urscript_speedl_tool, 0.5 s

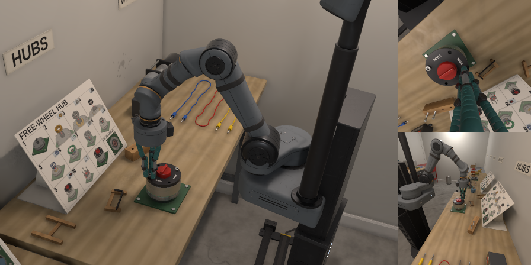R -102 904 1122, 0 100 0, -18 0 -98, 12. Base. Camera 1013, 4 55 84, 100 -7 0

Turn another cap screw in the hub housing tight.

speedl(in_tool([0.000, 0.000, 0.002, 0.00, 0.00, 0.00]), a=5)
rq_move(202)
set_base([0.000, 0.000, 0.000])
